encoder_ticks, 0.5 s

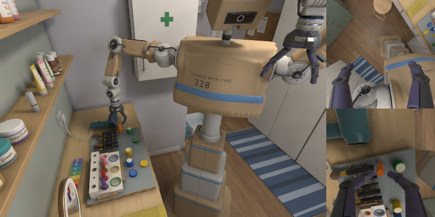R joints 52 102 -115 102 -28 -4 -28, 77 -590 894, 0 0 -100, -41 91 0, 31, tips 0 -24 146, 0 23 146. L joints -2 146 71 125 -74 77 -90, 169 226 1387, 0 0 -100, 0 -100 0, 126, tips 0 75 146, 0 -74 147. Torso joints 652. Base. Camera 844 52 1620, -78 -32 -54, -38 93 -1
2645,3207,740,3213,1730,2005,1731,31,0,-24,146,0,23,146,2025,3715,2852,3468,1203,2925,1020,126,0,75,146,0,-74,147,652,0,0,2048

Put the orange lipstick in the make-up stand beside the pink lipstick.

2631,3167,708,3181,1778,2007,1743,29,0,-21,146,0,21,146,2025,3714,2852,3469,1203,2925,1020,126,0,75,146,0,-74,147,652,0,0,2048
